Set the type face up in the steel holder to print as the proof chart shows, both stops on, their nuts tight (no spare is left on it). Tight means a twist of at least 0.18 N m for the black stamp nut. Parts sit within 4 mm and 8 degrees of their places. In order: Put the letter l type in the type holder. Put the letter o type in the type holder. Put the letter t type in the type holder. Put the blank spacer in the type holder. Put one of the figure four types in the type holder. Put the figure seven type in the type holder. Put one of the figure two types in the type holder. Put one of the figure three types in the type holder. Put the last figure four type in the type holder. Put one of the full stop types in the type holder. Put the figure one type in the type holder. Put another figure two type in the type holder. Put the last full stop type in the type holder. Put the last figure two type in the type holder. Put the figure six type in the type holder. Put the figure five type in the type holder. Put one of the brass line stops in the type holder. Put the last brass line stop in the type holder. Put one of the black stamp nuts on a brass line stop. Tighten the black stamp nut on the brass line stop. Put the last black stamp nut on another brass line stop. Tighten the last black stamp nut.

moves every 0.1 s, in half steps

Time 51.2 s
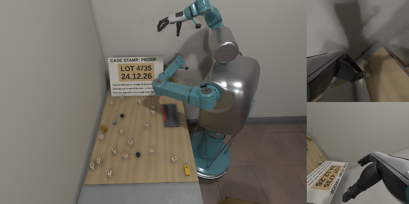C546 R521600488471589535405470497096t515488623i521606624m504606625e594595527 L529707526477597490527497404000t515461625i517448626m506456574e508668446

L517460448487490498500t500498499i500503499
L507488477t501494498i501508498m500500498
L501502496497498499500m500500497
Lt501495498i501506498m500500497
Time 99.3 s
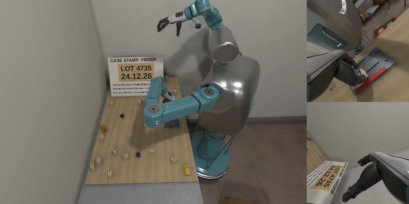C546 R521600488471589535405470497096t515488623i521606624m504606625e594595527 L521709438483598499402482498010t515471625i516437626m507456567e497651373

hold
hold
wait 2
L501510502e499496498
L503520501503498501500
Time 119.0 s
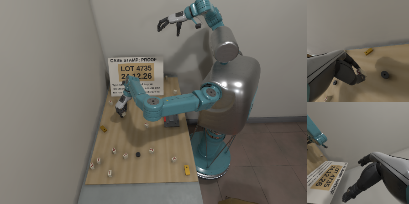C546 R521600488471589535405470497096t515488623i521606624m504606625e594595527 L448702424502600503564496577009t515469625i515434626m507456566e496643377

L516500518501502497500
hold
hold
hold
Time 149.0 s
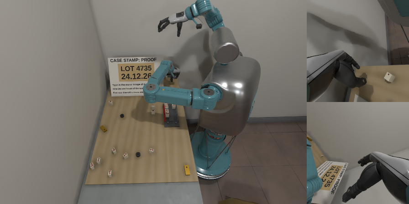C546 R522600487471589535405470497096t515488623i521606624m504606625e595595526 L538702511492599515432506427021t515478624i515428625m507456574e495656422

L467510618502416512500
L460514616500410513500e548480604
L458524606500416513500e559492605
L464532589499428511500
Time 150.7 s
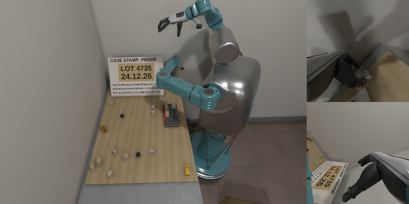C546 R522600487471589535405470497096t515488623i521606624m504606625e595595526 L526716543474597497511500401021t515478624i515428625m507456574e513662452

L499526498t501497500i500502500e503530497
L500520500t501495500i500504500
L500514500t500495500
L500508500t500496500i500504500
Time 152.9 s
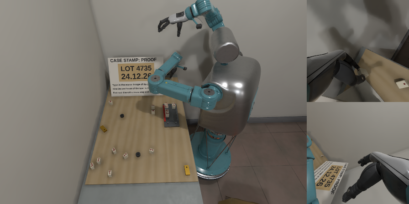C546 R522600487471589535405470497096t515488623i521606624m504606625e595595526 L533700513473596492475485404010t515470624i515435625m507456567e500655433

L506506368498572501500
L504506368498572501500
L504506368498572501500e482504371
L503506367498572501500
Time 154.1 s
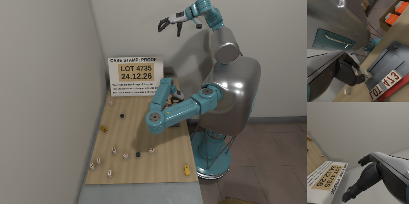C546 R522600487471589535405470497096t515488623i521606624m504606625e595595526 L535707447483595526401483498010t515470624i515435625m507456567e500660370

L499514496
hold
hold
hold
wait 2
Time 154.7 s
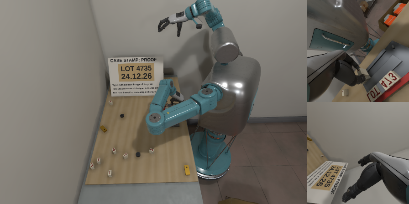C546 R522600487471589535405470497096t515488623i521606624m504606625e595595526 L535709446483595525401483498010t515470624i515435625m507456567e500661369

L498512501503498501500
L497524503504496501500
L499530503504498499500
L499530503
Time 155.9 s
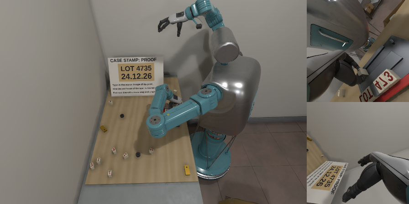C546 R522600487471589535405470497096t515488623i521606624m504606625e595595526 L534717447495596527400496496010t515470624i515435625m507456567e501664368

L495506504501500489500
L498508501t501496499i500503499m500500499
Lt500499500i500501500
Lt500501500i500499500m500500501
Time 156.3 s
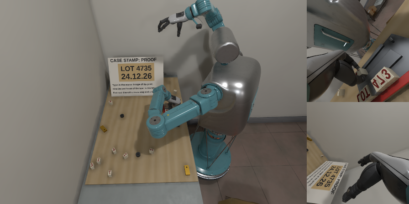C546 R522600487471589535405470497096t515488623i521606624m504606625e595595526 L533718448500596527400501496010t515471624i515435625m507456567e501665368

Lt500502500i500499500m500500501
Lt500502500i500498500
Lt500503500i500498500
Lt500506500i500495500m500500501
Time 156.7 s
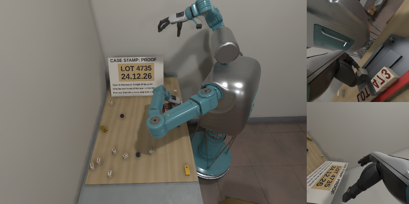C546 R522600487471589535405470497096t515488623i521606624m504606625e595595526 L533718448500596527400501496015t515474624i515432625m507456568e501665368

Li500496500m500501503
Lm500501505
hold
Lm499500503
hold
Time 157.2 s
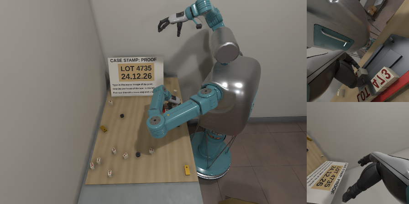C546 R522600487471589535405470497096t515488623i521606624m504606625e595595526 L533718448500596527400501496020t515478624i515428625m506457573e501665368

hold
L500488500
L500474500
L497454499500496500500
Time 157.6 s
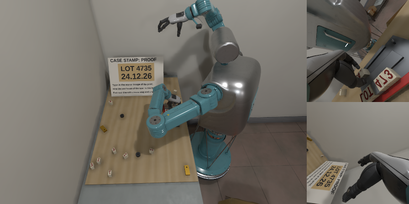C546 R522600487471589535405470497096t515488623i521606624m504606625e595595526 L533714448500596527400501496020t515478624i515428625m506457573e501664368

L490436495497488499500
L469422483496466499500
L448414470491442499500
L430408459489422497500
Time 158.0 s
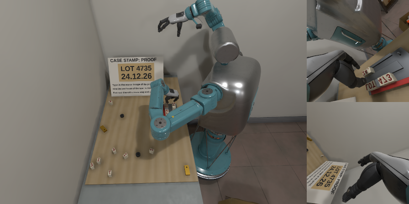C546 R522600487471589535405470497096t515488623i521606624m504606625e595595526 L525697443493597522406500466020t515478624i515428625m506457573e505657360

L418410455488410495500
L421418456489412493500
L428430460491422492500
L444446470494440494500
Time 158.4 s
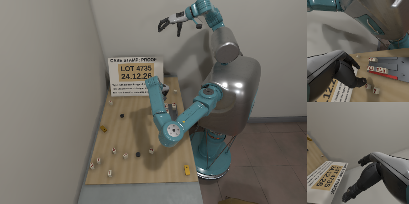C546 R522600487471589535405470497096t515488623i521606624m504606625e595595526 L509681434488599509442500419020t515478624i515428625m506457573e515651347

L460460479497456497500
L472472484497468497500
L474476485497472497500
L467468483497466497500
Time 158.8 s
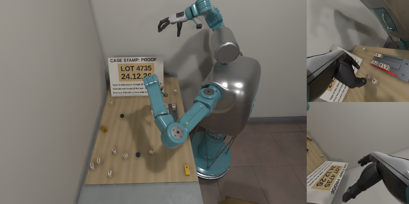C546 R522600487471589535405470497096t515488623i521606624m504606625e595595526 L503675430489599504463499407020t515478624i515428625m506457573e518650344

L457458476496454495500
L443452466498438492500
L431454455499424490500
L421462445501412489500
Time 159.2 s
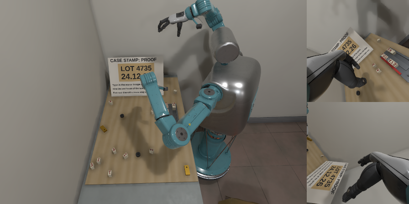C546 R522600487471589535405470497096t515488623i521606624m504606625e595595526 L490665422496600499511499401020t515478624i515428625m506457573e520649342

L415474437501404489500
L412492430503400491500e521502481
L412512423506398492500e525508479
L415532418506398494500
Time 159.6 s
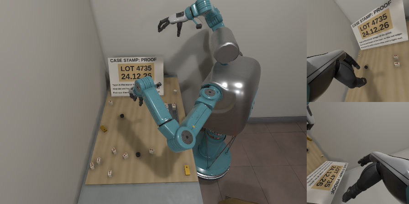C546 R522600487471589535405470497096t515488623i521606624m504606625e595595526 L472664407504600502574499433020t515478624i515428625m506457573e525649339

L418550415507398496500
L419560413508398498500
L419564413508398499500
L420566414507398502500
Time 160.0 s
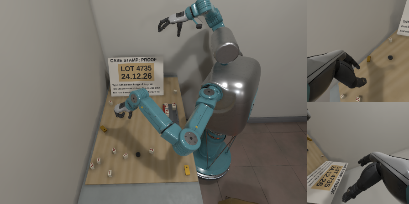C546 R522600487471589535405470497096t515488623i521606624m504606625e595595526 L455676389502599511600498501020t515478624i515428625m506457573e530649336

L420568414508398504500
L422568414508398506500
L422566416506398506500
L423566418504398507500
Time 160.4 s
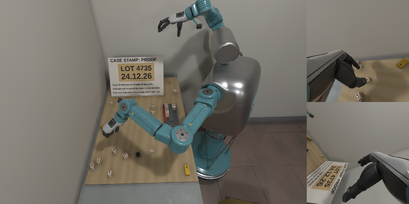C546 R522600487471589535405470497096t515488623i521606624m504606625e595595526 L438690371489598514573498568020t515478624i515428625m506457573e524650339

L424566421502402508500
L431562428501408508500
L439558436499418509500e434520570
L451556451498436507500e444516568
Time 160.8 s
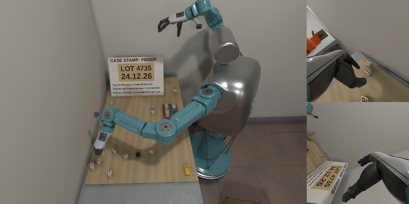C546 R521600487471589535405470497096t515488623i521606624m504606625e595595526 L424702356477597505519499598020t515478624i515428625m506457573e510655352

L461552462498452507500e455520563
L476554476497468505500
L485552486499480503500
L492538494498490501500
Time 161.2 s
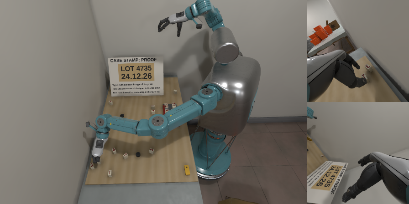C546 R522600487471589535405470497096t515488623i521606624m504606625e595595526 L419712351474597500497499600020t515478624i515428625m506457573e503659363

L497522499
L500510500
hold
hold
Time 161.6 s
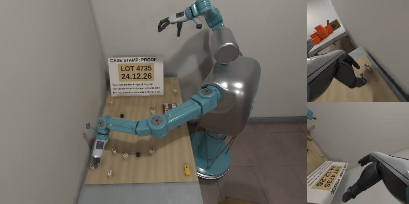C546 R522600487471589535405470497096t515488623i521606624m504606625e595595526 L419714351474597499496500600020t515478624i515428625m506457573e502660364

hold
hold
L501510502500498500500
L499520503
L498526501500498500500
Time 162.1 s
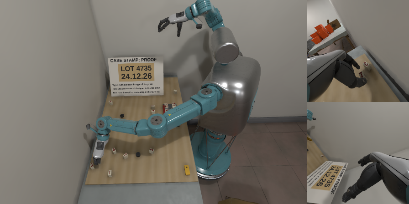C546 R522600487471589535405470497096t515488623i521606624m504606625e595595526 L418717351474597499496500600020t515478624i515428625m506457573e502661365

L500526500t500497500i500503500
L502522499t500495500i500505500
L500514500t500495500
L498508501t500495500i500505500
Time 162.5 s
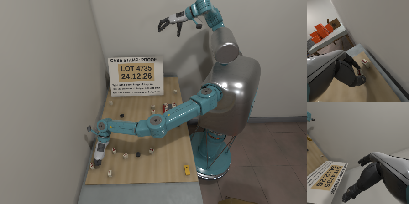C546 R522600487471589535405470497096t515488623i521606624m504606625e595595526 L419721351474597499495500600014t515473624i516433625m506457573e501663366

Lt500496500i500505500
Lt500496500i500505500
Lt500500499i500501500
Lt500496499i500505499m500500499
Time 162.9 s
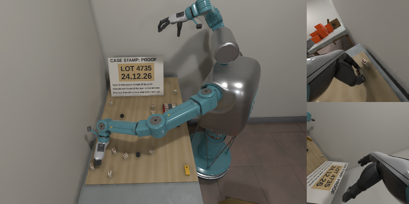C546 R522600487471589535405470497096t515488623i521606624m504606625e595595526 L418721351474597499495500600011t515472624i516435626m506457573e501663367

Lt500495499i500505498m500500497
Lt500494499i500506498
Lm500500497
Li501505499m500500497
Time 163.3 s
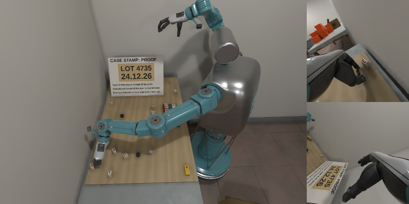C546 R522600487471589535405470497096t515488623i521606624m504606625e595595526 L418721351474597499495500600010t515471624i515436625m506457570e501663367

L501500497m500500497
Lm500500497
hold
hold
L500488500
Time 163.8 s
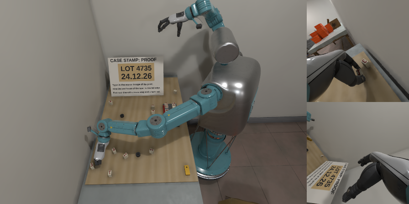C546 R522600487471589535405470497096t515488623i521606624m504606625e595595526 L419721351474597499495500600010t515471624i516436625m506457567e501663366

L500474500
L503454501500502500500
L507440502500506500500
L520436504502520499500
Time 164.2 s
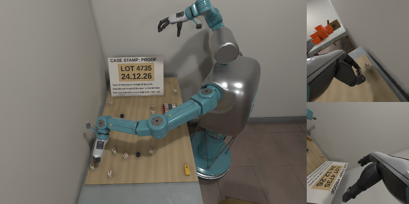C546 R522600487471589535405470497096t515488623i521606624m504606625e595595526 L419713351474597499497500600010t515471624i516436625m506457567e503660363

L534442508502534499500
L551456509502548499500
L565472513502562499500
L580486518503576497500
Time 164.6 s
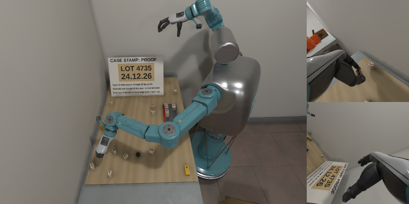C546 R521600487471589535405470497096t515488623i521606624m504606625e595595526 L429703353475597508530500595010t515471624i516436625m506457567e516654346

L591494523503586495500
L601500526503596495500e626464428
L603502528504600494500e625472443
L599502527504596494500
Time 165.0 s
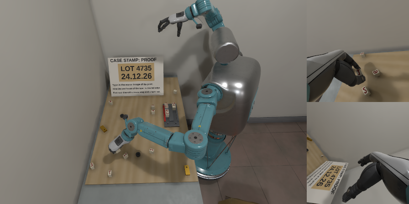C546 R522600487471589535405470497096t515488623i521606624m504606625e595595526 L450702359489597521582497557010t515471624i516436625m506457567e541647331

L590500524503588497500
L577500524501578497500
L571498525501574497500e551504490
L571500530501576496500e539518492
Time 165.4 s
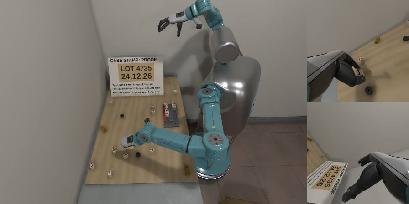C546 R522600487471589535405470497096t515488623i521606624m504606625e595595526 L468702364504597523600495502010t515471624i516436625m506457567e557644327

L573500537501580496500e528522495
L579502550501590496500e514526498
L582500564501600496500e496528499
L581498577501604496500e473522502
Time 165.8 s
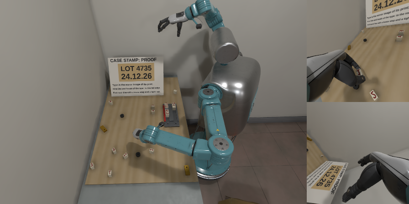C546 R522600487471589535405470497096t515488623i521606624m504606625e595596526 L484702374519597514582493443010t515471624i516436625m506457567e560649326

L581500587499606496500e453516505
L576500598499608496500e427512513
L571498603497606497500
L570500608496606495500
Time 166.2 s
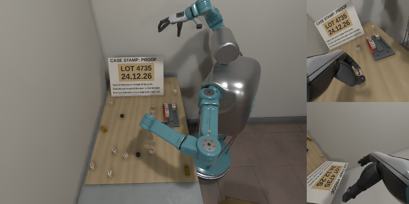C546 R522600487471589535405470497096t515488623i521606624m504606625e595596526 L501702393524597495519490402010t515471624i516436625m506457567e547651328

L572500611495606497500
L571500609496604499500
L571500603497600499500
L567500596497594499500
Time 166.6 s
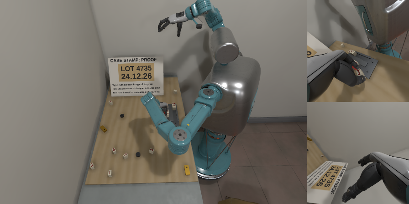C546 R522600487471589535405470497096t515488623i521606624m504606625e595595526 L515702414513596476447486416010t515471624i516436625m506457567e520653342

L562500589498588501500e386504623
L559500584498582501500e401498635
L557500578499576503500
L550504570499568503500
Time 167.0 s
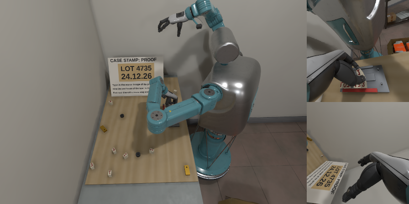C546 R522600487471589535405470497096t515488623i521606624m504606625e595595526 L527702432495596471409484463010t515471624i516436625m506457567e499653370

L542508560499560503500
L533520544500544500500t501494499m500499500
L522530531500530500500
L511528515500516500500
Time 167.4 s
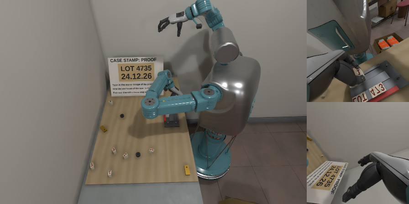C546 R522600487471589535405470497096t515488623i521606624m504606625e595595526 L534706442484595473402483496010t515471624i515436625m506456566e493656391

L504518505
L500508500
hold
hold
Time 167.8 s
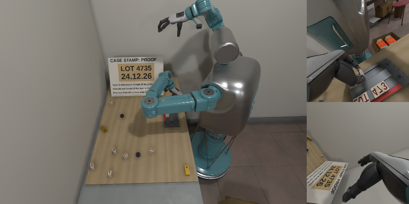C546 R522600487471589535405470497096t515488623i521606624m504606625e595595526 L534708443484595474402483498010t515471624i515436625m506456566e493657393

hold
hold
L499512498504496499500
L499526498506494498500
L499532498504496499500
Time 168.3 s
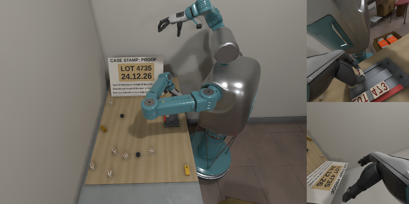C546 R522600487471589535405470497096t515488623i521606624m504606625e595595526 L534711443485596475401483496010t515471624i515436625m506456566e493659391

L500528500
L501520502
L501514502e500500500
L503506501
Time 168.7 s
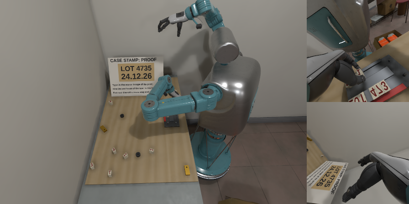C546 R522600487471589535405470497096t515488623i521606624m504606625e595595526 L535716443485596476401484495010t515471624i515436625m506456566e493661391

L504502501501500497500
L499502503500500487500
L490504503501500477500
L489504504501500477500
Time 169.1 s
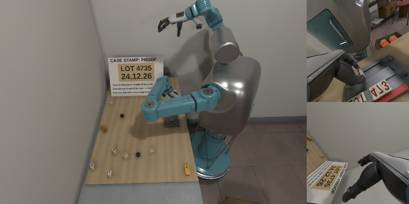C546 R522600487471589535405470497096t515488623i521606624m504606625e595595526 L534716443494597476400492495010t515471624i516436625m506456566e494662390

L491506505500500481500
L495506504
L498506501t501496499i500504499
L500504500500500500500t500499500i500501500
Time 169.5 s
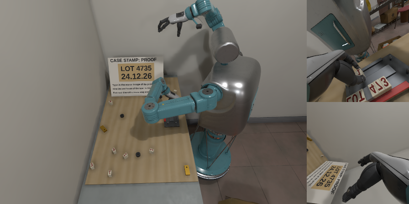C546 R522600487471589535405470497096t515488623i521606624m504606625e595595526 L534718444502597476400501495010t515471624i516436625m506456566e494664389

Lt500501500i500499500
Lt500501500i500499500
Lt500502500i500498500
Lt500503500i500498500
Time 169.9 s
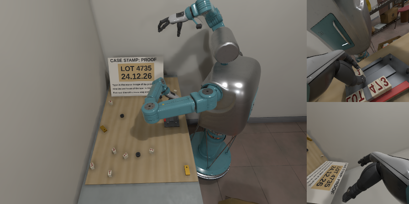C546 R522600487471589535405470497096t515488623i521606624m504606625e595595526 L534718444502597476400501495013t515473625i515434626m506456567e494664389

Lt500506500i500495500m500500501
Li500495500m500500502
Lm500500502
Lm500500505
